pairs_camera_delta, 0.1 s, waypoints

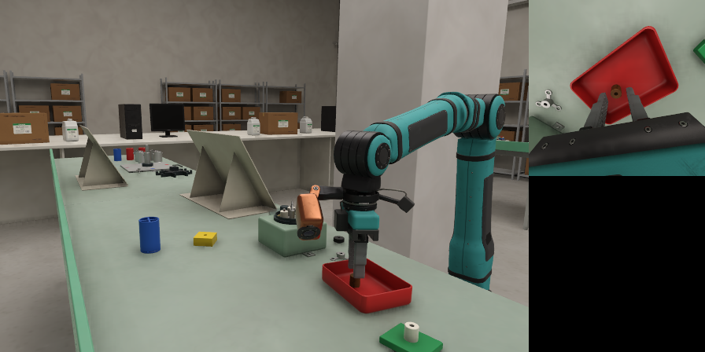R 180 178 743, -1 98 17, -1 17 -98, 34. Camera 1248, 0 -98 -17

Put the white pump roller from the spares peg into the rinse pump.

position x=+9 y=-17 z=-32 rotation rx=+0.0 ry=-0.3 rz=+0.0
